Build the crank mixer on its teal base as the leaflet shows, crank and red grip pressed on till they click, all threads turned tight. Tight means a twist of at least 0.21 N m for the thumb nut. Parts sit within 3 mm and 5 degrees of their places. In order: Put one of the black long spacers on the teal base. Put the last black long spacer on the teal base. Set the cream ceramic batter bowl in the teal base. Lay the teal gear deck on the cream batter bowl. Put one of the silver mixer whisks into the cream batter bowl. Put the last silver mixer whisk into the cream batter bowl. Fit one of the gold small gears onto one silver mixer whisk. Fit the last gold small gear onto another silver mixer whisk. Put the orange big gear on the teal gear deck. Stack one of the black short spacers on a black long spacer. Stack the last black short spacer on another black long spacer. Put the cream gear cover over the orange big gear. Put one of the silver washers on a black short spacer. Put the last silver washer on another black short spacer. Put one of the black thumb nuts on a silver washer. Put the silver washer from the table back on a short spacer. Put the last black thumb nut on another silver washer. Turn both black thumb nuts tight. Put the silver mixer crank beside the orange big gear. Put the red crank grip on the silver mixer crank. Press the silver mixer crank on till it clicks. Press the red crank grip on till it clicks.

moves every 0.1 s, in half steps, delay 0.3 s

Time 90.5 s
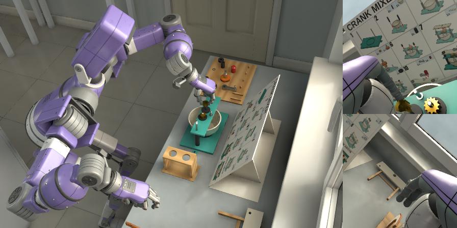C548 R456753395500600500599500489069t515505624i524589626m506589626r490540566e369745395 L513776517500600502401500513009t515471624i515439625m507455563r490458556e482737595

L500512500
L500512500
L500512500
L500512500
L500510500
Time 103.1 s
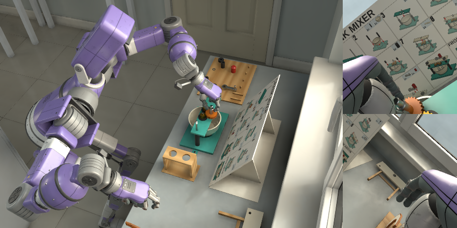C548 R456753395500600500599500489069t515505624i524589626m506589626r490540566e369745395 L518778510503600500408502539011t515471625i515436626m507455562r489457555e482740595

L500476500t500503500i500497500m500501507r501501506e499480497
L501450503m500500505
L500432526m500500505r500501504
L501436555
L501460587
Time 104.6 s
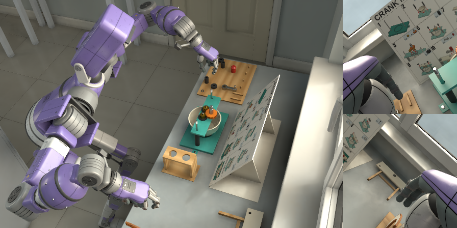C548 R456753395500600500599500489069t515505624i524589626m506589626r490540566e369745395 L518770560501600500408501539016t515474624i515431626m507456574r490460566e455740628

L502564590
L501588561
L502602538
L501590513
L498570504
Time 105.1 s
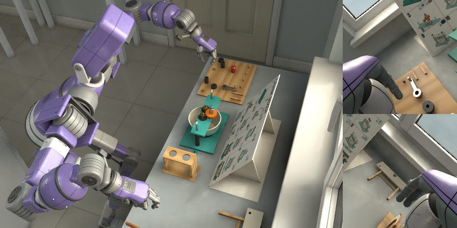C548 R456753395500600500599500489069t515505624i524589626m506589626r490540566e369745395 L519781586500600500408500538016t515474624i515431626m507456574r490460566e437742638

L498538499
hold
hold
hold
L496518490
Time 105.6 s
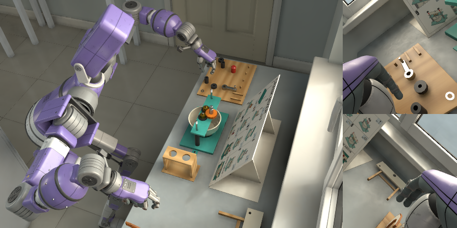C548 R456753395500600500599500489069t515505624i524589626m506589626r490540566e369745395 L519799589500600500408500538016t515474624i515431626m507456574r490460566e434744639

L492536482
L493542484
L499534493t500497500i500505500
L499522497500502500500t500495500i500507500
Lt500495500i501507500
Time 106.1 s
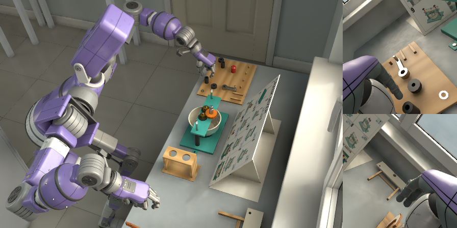C548 R456753395500600500599500489069t515505624i524589626m506589626r490540566e369745395 L518803587500600500408500538016t515474624i515431626m507456574r490460566e434745639

Lt500495500i501508500
Lt500496500i501507500
Lt500497499i500505498
Lt500491497i501509496m500500498r500500498
Lt501485495i502513494m500500497r500500497
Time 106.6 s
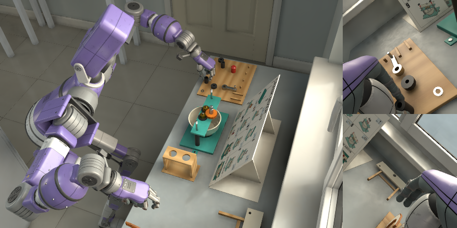C548 R456753395500600500599500489069t515505624i524589626m506589626r490540566e369745395 L518807586500600500408500539007t515470625i516439627m507456574r490460566e435746638

Lt501484495i502514495
Lm500500497r500500497
Lm500500497r500500497
L500496500t501486496m500500497
L500476500m500500497r500500497
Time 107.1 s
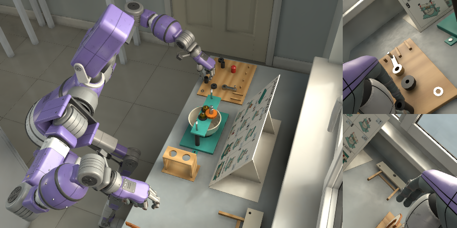C548 R456753395500600500599500489069t515505624i524589626m506589626r490540566e369745395 L518807586500600500408500539005t515469624i516440625m507456571r490460563e435746638

L500450500
L499422497m500500497r500499497
L499406491
L497398475m500500497r500499498
L494404456
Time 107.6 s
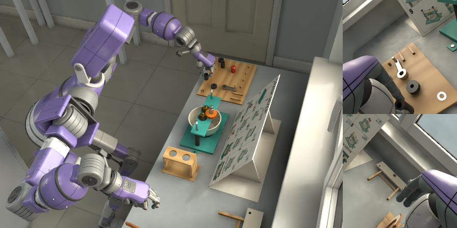C548 R456753395500600500599500489069t515505624i524589626m506589626r490540566e369745395 L518800586500600500408500539005t515469624i516440625m507456567r490459559e435745639

L492422436
L490438418m500499498r500499499
L488456407
L487470400e569492463
L486478397
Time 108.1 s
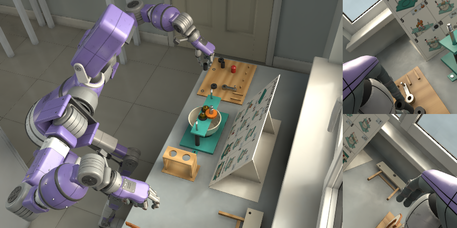C548 R456753395500600500599500488069t515505624i524589626m506589626r490540566e369745395 L516777576500600500408500539005t515469624i516440625m507456564r490458557e439743637

L487480395
L485482394
L487484395
L486482393e573486422
L486482397e564478418
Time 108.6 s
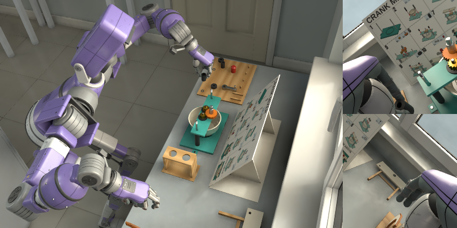C548 R456753395500600500599500488069t515505624i524589626m506589626r490540566e369745395 L513769549500600500408500539006t515468624i516440625m507455562r490457556e458742626

L485482394e560478412
L485482394e553480407
L486484393e547478400
L487480395
L485484399
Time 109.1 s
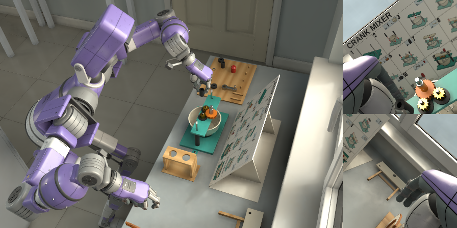C548 R456753395500600500599500488069t515505624i524589626m506589626r490540566e369745395 L509765521500600501408500539006t515468624i516440625m507455562r490457556e476737606

L486490403
L491508432
L496526468
L497524490
hold
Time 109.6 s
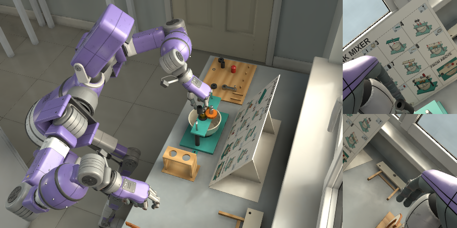C548 R456753395500600500599500489069t515505624i524589626m506589626r490540566e369745395 L506761497500600501408500539006t515468624i516440625m507455562r490457556e486732579

hold
hold
hold
L496502500
L492502499
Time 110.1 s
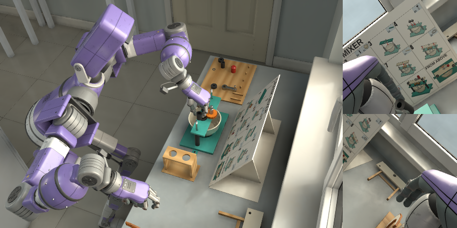C548 R456753395500600500599500489069t515505624i524589626m506589626r490540566e369745395 L505765492500600500408500539006t515468624i516440625m507455562r490457556e487734576

L488502497501500498500
L488502497
L488504497503500499500
L492506499
L496508498
L498510499e500500500
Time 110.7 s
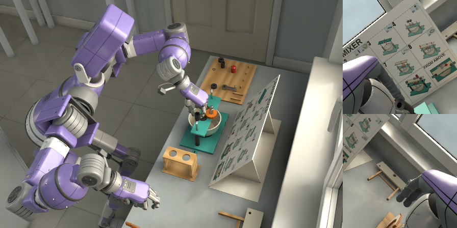C548 R456753395500600500599500489069t515505624i524589626m506589626r490540566e369745395 L503765492501600501408501539006t515468624i516440625m507455562r490457556e487734575

L500512500e499498502
L500512500
L500512500
L500512500
L500512500
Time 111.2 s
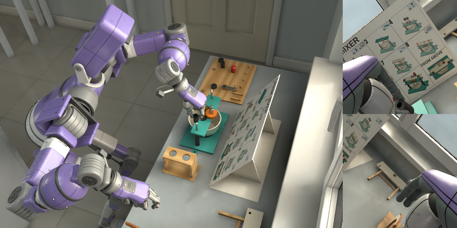C548 R456753395500600500599500489069t515505624i524589626m506589626r490540566e369745395 L502768492501600502408500539006t515468624i516440625m507455562r490457556e487734575

L500512500
L500512500
L500512500
L500512500
L500512500
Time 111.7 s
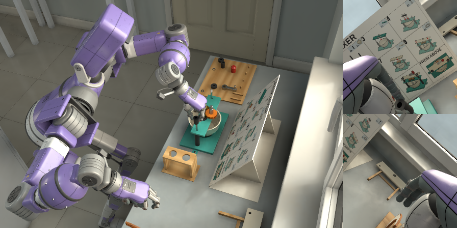C548 R456753395500600500599500489069t515505624i524589626m506589626r490540566e369745395 L502771492501600502408500539006t515468624i516440625m507455562r490457556e487736575

L500512500
L500512500
L498512499
L498512499t502486495r500499500
L500512500
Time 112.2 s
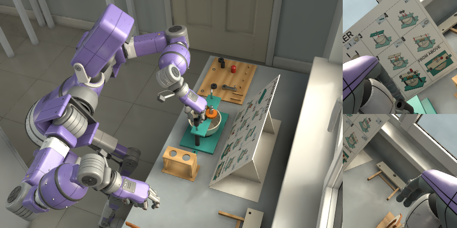C548 R456753395500600500599500489069t515505624i524589626m506589626r490540566e369745395 L502774492501600502408500539006t515468624i516440625m507455562r490457556e487738575

L500512500
L500512500
L498512499
L498512499
L500512500
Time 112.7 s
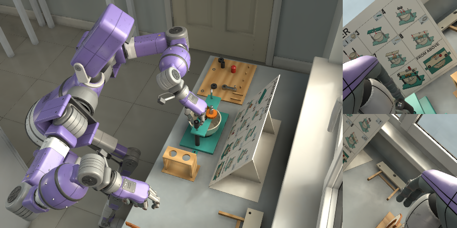C548 R456753395500600500599500489069t515505624i524589626m506589626r490540566e369745395 L502777492501600502408500539006t515468624i515440626m507455562r490456556e487740576

L500512500
L498512499
L498510499
L500506500
hold
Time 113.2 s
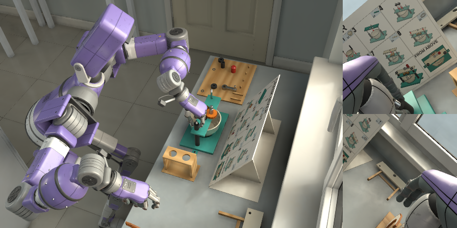C548 R456753395500600500599500489069t515505624i524589626m506589626r490540566e369745395 L502780492501600502408500539006t515468624i515440626m507455562r490456556e487742576

hold
Lt502488496
Lt501494499i501507498
Lt499500500i500499500
Lt500501500
Lt500501500i500498500
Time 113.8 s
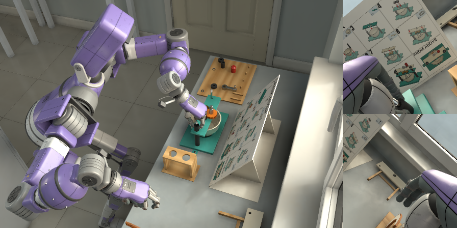C548 R456753395500600500599500489069t515505624i524589626m506589626r490540566e369745395 L502781492501600502408500539006t515468624i515440626m507455562r490456556e487742576

Lt500502500i500498500
Lt500503500i499497500
hold
Lt500501500i500497500m500501505r500502504
Lm500501504r500503506
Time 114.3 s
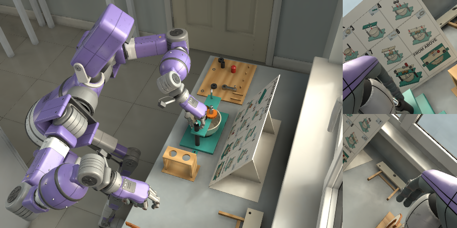C548 R456753395500600500599500489069t515505624i524589626m506589626r490540566e369745395 L502781492501600502408500539009t515470624i515437626m507455562r490456556e487742576

Li500500499m499501507r500503507
L500486500t500503500i500497499m499500503r500501506
L500462500t500501501i500499500
L499444513t500502500i500499500m500500502e497464512
L500440532t500501500r500500501
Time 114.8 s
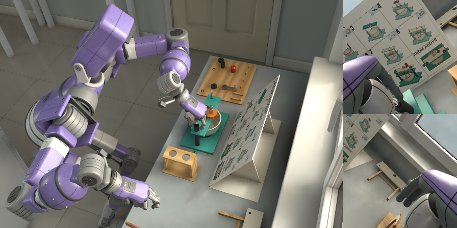C548 R456753395500600500599500489069t515505624i524589626m506589626r490540566e369745395 L502781492501600502408500539012t515472624i515433626m507456567r490459561e487742576

L504460560m500500502
L506492587m500500502r500500501
L506518602m500500502
L506524606m500500502e459520611
L505526608m500500502e447518612
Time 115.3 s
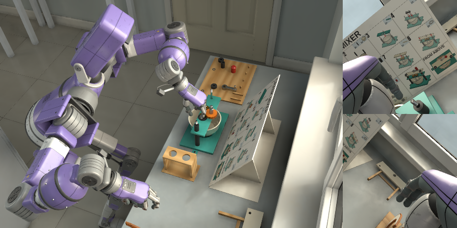C548 R456753395500600500599500489069t515505624i524589626m506589626r490540566e369745395 L502770498502600501408501539015t515475624i515432625m506456570r490460565e486736582

L505524604m500500502e440516603
L509524605e431516599
L513526607e423514594
L516524604
L520526605
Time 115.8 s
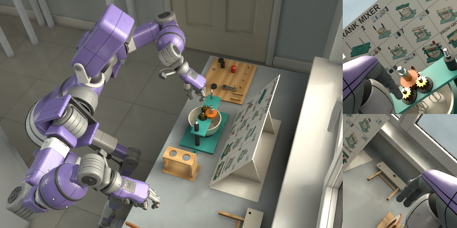C548 R456753395500600500599500489069t515505624i524589626m506589626r490540566e369745395 L504775525502600501408501539015t515475624i515432625m506457573r490460566e474741609

L524526600
L529524598
L533524598
L538526598
L542526597
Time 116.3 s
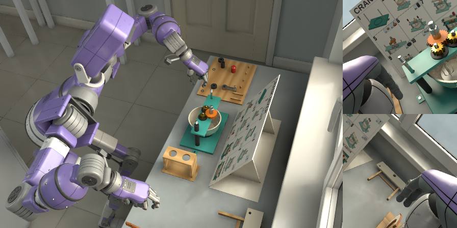C548 R456753395500600500599500489069t515505624i524589626m506589626r490540566e369745395 L508782553501600501408501539015t515475624i515432625m506457574r490460566e453744630

L546524594
L551526592
L555526592497498501500
L558526591
L559524589500500500500
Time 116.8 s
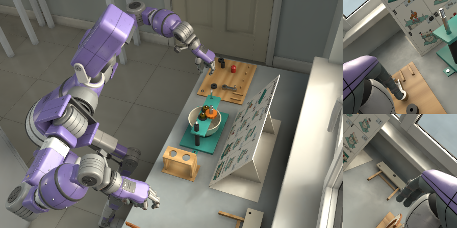C548 R456753395500600500599500489069t515505624i524589626m506589626r490540566e369745395 L518788578501600501408500539015t515475624i515432625m506457574r490460566e439744637

L559524589
L555524583
L548522574e529502488
L536516554
L522506535
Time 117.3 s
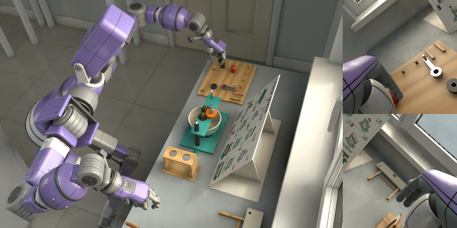C548 R456753395500600500599500489069t515505624i524589626m506589626r490540566e369745395 L533795602500600500408500539015t515475624i515432625m506457574r490460566e441746636

L509506515
L501502503500500500500
hold
hold
L499510493
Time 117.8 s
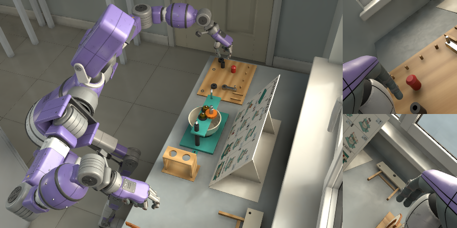C548 R456753395500600500599500489069t515505624i524589626m506589626r490540566e369745395 L541799615500600500408500539015t515475624i515432625m506457574r490460566e446747634

L495528485
L494540482
L496540490
L499528497t500496500i500504500
L500512500
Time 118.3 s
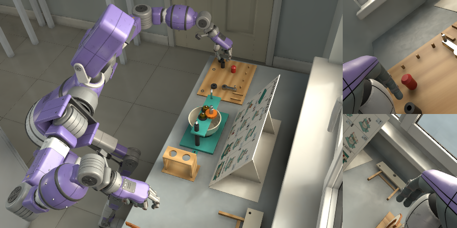C548 R456753395500600500599500489069t515505624i524589626m506589626r490540566e369745395 L540802613500600500408500539015t515475624i515432625m506457574r490460566e446747634

Lt500496500i500504500
Lt500496500i500504500
Li500504500
Lt500497500i500505500
Lt501500500i500501500
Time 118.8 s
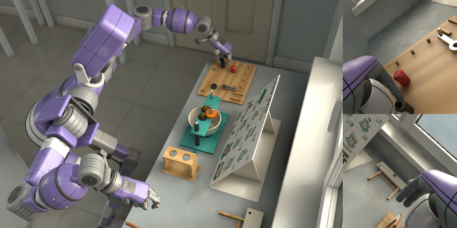C548 R456753395500600500599500489069t515505624i524589626m506589626r490540566e369745395 L540807612500600500408500539009t515471624i515436625m506457574r490460566e446748634

Lt501494498i501506498m500500499r500500499
Lt501489496i502510496m500500497r500500497
Lt501486496i502513496
Li502512496m500500497r500500497
L499484497m500500497r500500497
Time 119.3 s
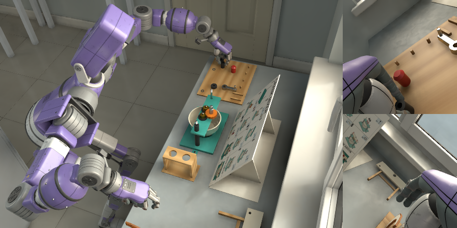C548 R456753395500600500599500489069t515505624i524589626m506589626r490540566e369745395 L540807612500600500408500539006t515469624i516439625m506457573r490460566e446748634

L499460493m500500497
L493442469m500500497r500500497
L484438433
L480442407m500500497r500499497
L478444400
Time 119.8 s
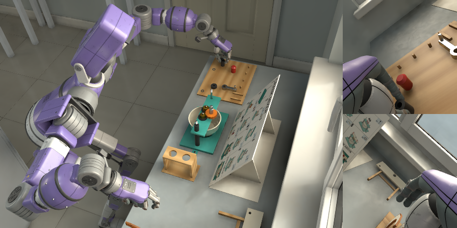C548 R456753395500600500599500489069t515505624i524589626m506589626r490540566e369745395 L539802611500600500408500539005t515468624i516439625m507456569r490459561e445748634

L478448400
L477446398m500499497r500499498
L477448398e534484481
L478446400
L478446400
